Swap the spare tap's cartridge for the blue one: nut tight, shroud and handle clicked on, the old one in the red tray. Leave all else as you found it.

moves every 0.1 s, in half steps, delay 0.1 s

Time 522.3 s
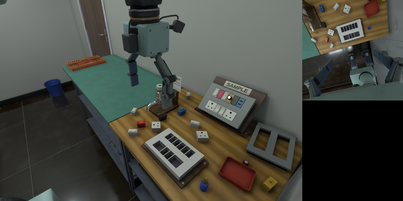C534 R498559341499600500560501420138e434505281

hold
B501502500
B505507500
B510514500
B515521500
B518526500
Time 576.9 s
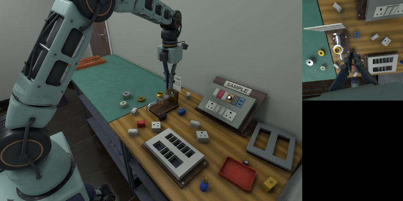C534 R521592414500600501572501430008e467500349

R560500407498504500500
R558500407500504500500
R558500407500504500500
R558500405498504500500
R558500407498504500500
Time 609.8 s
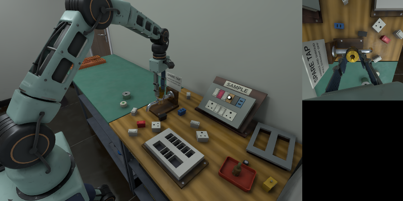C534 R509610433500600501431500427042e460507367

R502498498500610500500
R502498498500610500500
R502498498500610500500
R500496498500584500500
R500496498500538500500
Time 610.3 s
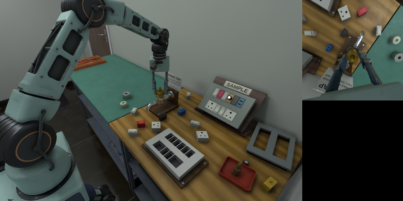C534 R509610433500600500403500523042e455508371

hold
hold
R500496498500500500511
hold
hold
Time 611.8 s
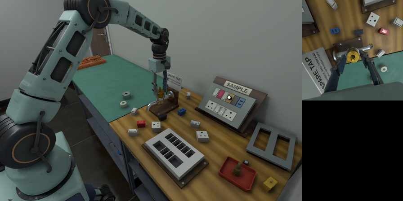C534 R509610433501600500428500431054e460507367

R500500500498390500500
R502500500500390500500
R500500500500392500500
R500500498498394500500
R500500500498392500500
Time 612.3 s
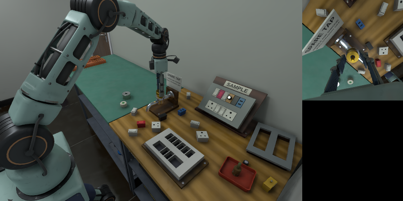C534 R509610433500600500524500403054e466508362

R500500500498390502500
R500502500498392502500
R500502500500390500500e529510482
R500500500500390500500
R502500498498392500500
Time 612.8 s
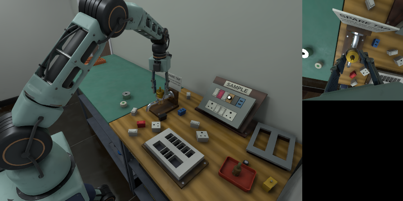C534 R509610433500600500596500472054e473510358

R500500500498390500500
R500500500500392500500
R500500500500392500500
R500502500498392500500
R500502500498392500500
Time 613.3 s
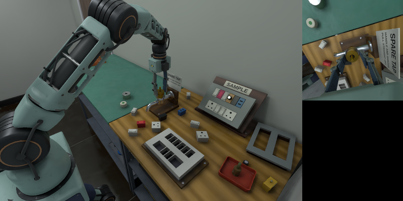C534 R509609433500600500573500568054e479513355

R500500500498392500500e527520488
R500500500498390500500
R502500500498392502500
R500500500498392502500
R500502500500400500500
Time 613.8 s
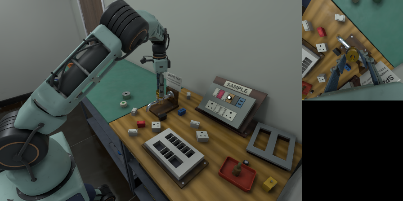C534 R509609433500600500478500597054e485518352

R500500500500438500500
R500500500500478500500
hold
R500500500500502500460
R500500500500502500460
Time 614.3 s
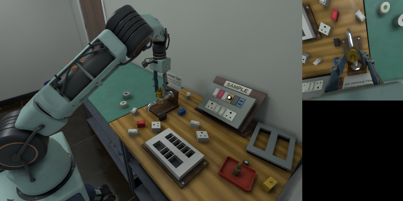C534 R509610433500600500434500575054e487520350

R500500500500500500460
R500500498500500500460
R500500498500500500490
R500500498500500500490
R500500498500508500490
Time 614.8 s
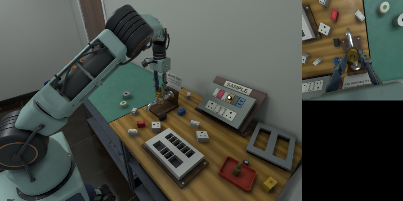C534 R509610433500600500435500576043e487520350

R500500498500544500500
R500500498500582500500
R500500498500600500500e486486507
R500500498502606500500
R500500500502604500500
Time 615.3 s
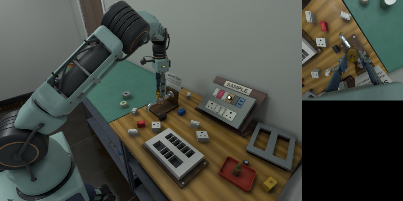C534 R509610433500600500481500598043e485517352

R500500500502602498500
R500500500502602498500
R500500500502602498500
R500500502502602498500
R500500502502604496500
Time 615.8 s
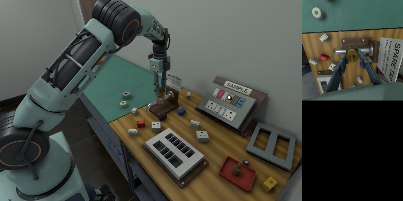C534 R509610433499600499571501570043e479513355

R500500502502604496500
R502500502502604496500e480488507
R502500504502604496500
R502500504500604496500
R502498504500602496500
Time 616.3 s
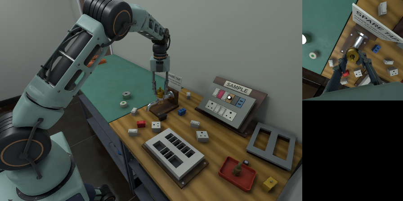C534 R509610433498600500598502479043e474511358

R504498504500598496500
R504498502500580496500
R504498502500560496500
R504498502498552496500
R504498502498546496500
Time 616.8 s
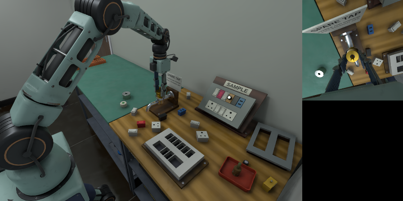C534 R509610433498600501552501415043e469508361

R504498502498528496500
hold
hold
R506498502498522498500
R504498502498546498500
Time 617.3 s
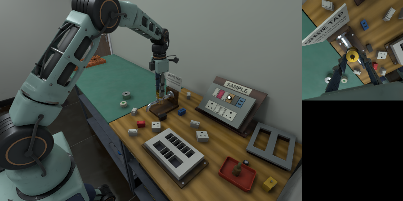C534 R509610433499600501531501405043e467508362

R504498502498554498500
R504498502498554498500
R504498500498554498500
R504498500498554498500
R504498500498554498500
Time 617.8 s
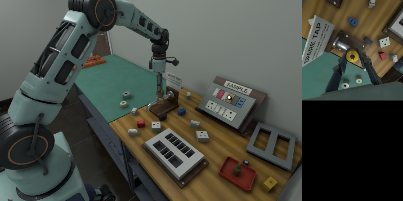C534 R509610433499600501483501401043e464507364

R504498500498554498500
R504498500498554500500
R504498500500554500500
R504498498500554500500
R504498498498554500500e496502506
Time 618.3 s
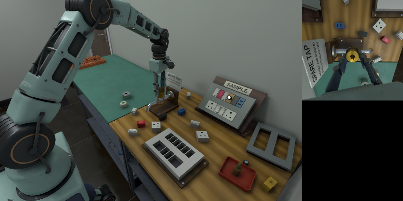C534 R509610433500600501437500423043e461507366

R504498498498554500500
R504498498500554500500
R502498498500556500500
R502496498500554500500
R502496498500554500500
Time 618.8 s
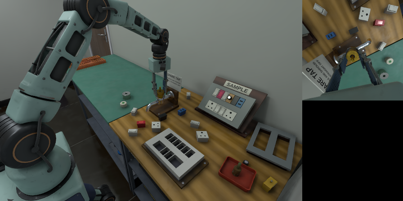C534 R509610433500600500406500465043e458507368

R502496498500554500500
R500500500500484500500
hold
hold
hold
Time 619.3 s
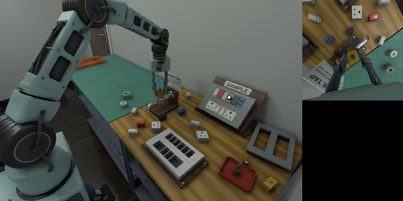C534 R509610433500600500402500479043e457507369

hold
R500500500500514500500
R500500500500534500500
R500500500500548500500
R500500500500550500500
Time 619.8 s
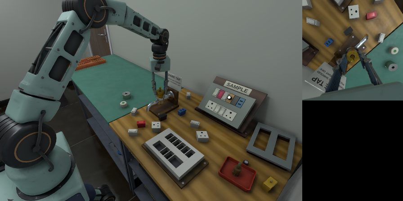C534 R509610433500600500400500492043e457508369

R498500498500536500500
hold
R498500500
hold
R498500500500506500517
hold
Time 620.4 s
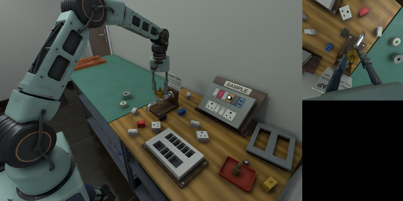C534 R509610433500600500400500509043e455508370

hold
hold
hold
hold
R502482500500484500500
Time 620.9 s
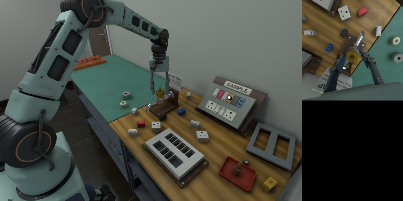C534 R509610433500600500401500512060e455508370

R500464500500470500512
R498440500500466500500
R492426504500464500500
R467436520500464500500
R440460538498466500500
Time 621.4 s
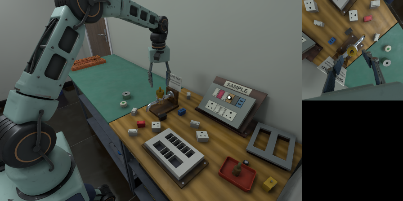C534 R508596434500600501401500483072e455504367

R425482552498464500500
R421492551500464500500
R421498551500466500500
R421500553500466500500
R421502553500466500500
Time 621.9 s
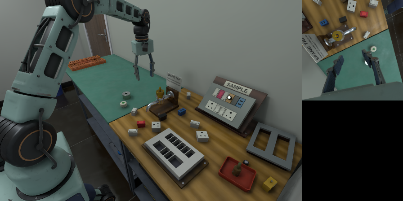C534 R487592448500600500413501452072e448504370

R421504551500466500500
R423510549500464500500
R425522550500464502500
R433542544500466502500
R442560539500466500500
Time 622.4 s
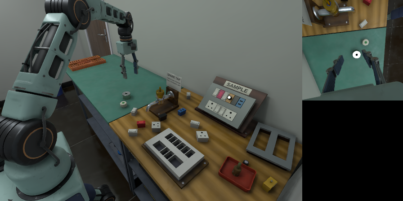C534 R466596462500600500434500425072e441509378

R454576531500466500500
R469584522502466500500
R483586513502466500500
R490580507500464500500e515530517
R494564506500464500500
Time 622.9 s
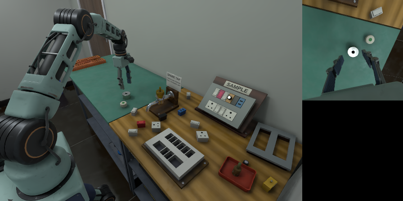C534 R456618468500600500462500408072e439518386

R498544502500468500500
R498520500502482500500
R500506498502494500500
hold
hold
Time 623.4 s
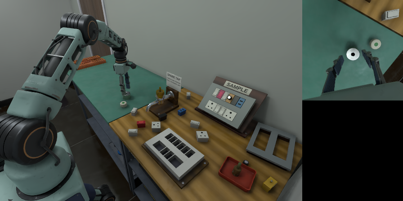C534 R455626469500600500480500402072e442522388

R500512500
R502524500
R502536500
R500540500
R500534498
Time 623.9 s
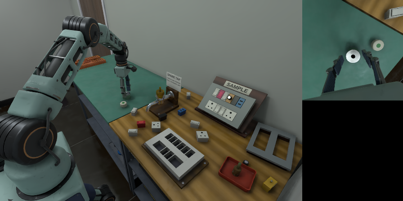C534 R456632469500600500480500402072e442524389

R500524500
R500512500
hold
hold
R500498500500500500460
R500500500500500500460
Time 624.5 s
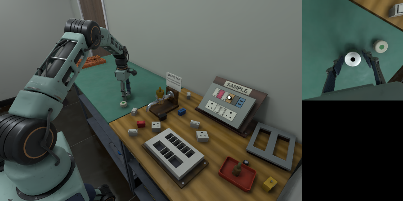C534 R455636468500600500480500402072e443526390

R500500500500500500460
R500500500500500500460
R500500500500500500460
R500500500500500500490
R500500500500500500490
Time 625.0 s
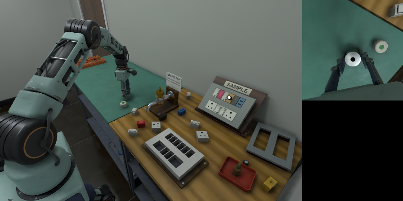C534 R455636468500600500480500402052e443526390

R500500500500500500490
hold
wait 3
R500480500
R500454500500498500500
R500424500500494500500
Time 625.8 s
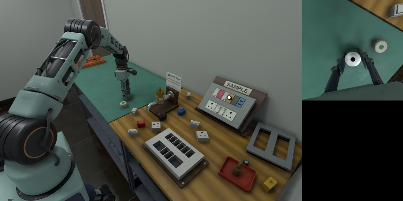C534 R455635468500600500480500402051e442525390

R502404498498490502500
R508392494498490502500
R515394489500490500500
R527400480500490500500
R542410472498490500500
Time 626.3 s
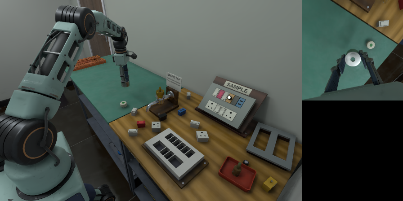C534 R457609467500600500488500401051e442515383

R562432462498490500500
R577456451498490500500
R588478443498490500500
R590494441500490500500
R592500443500490500500
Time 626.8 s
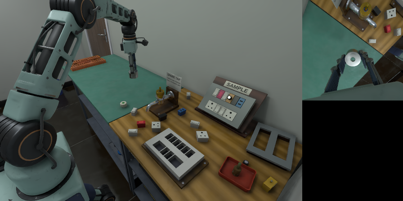C534 R475592456500600500498500400051e449507373

R594500442498490500500
R592504441498490500500
R590508441498490500500
R583520447500490498500e540504474
R571534456500490498500
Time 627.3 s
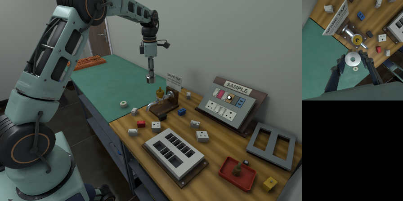C534 R500593439499600500508500400051e458504364

R542544474500490500500
R512544493500490500500
R500528500498494498500
hold
hold
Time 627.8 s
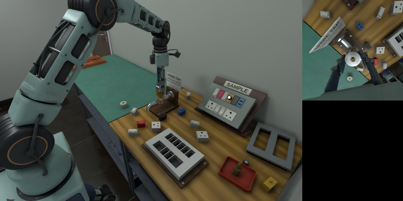C534 R510603433500600500516500401051e465507362

R498500500
R498502502
R498504502
R498508500
R500510498
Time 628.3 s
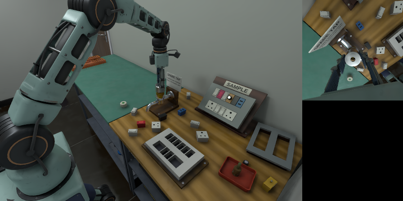C534 R510603433500600499516499401051e464507362

R500510500
R500510500
R500512500
R500510500
R500510500
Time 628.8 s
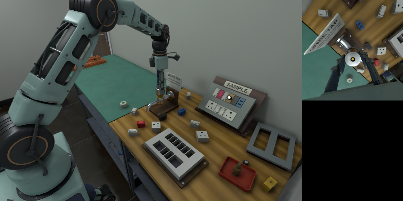C534 R510607433500600499516499401051e465507363

R500510500
R500510500
R500510500
R500512500
R500512500
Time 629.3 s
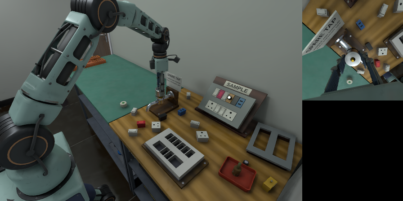C534 R510609433500600499516499401051e465508363

R500512500
R500510500
R500510500
R500512500
R500516500
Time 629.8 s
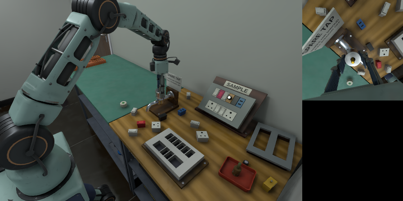C534 R510612433500600500516500401051e466509364

R500522500
R500526500
R500530500
hold
R502504504500500500500
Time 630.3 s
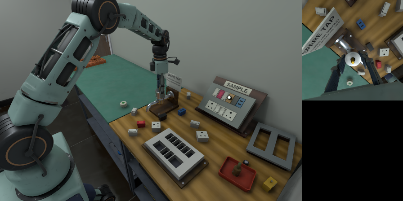C534 R510612433500600500516500401051e466509364

R502504502
hold
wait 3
R500504500
R500500500
R500496500
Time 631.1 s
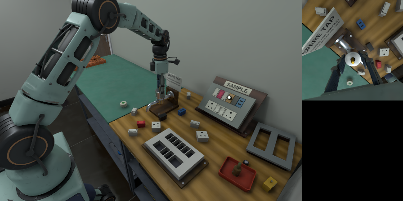C534 R510612433500600500516500401051e466509364

hold
hold
R500496500498500500517
hold
hold
R500500500500500500500
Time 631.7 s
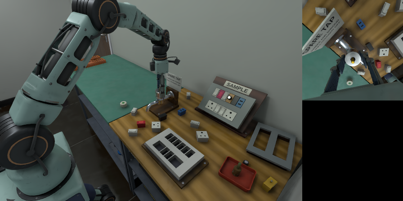C534 R510611433500600500516500401058e466509364

hold
hold
hold
hold
R500482500500494500500
R500460500500488500493
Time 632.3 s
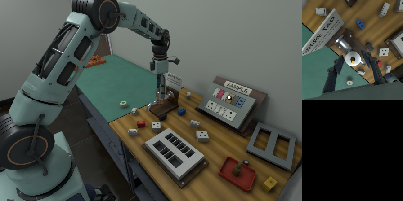C534 R510611433500600500517500401068e466509364

R496436500500488500500
R488422501500488500500
R457434507500486500500
R425460513498486500500
R405482518498488500500
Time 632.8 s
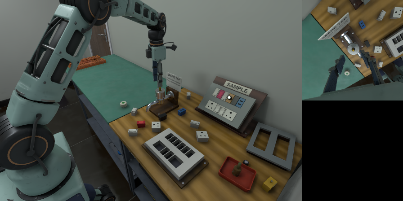C534 R504594434500600500529500404061e462503360

R403492520500488500500
R403498520500486502500
R401502518500486502500
R403510518500488500500
R405520518500488500500
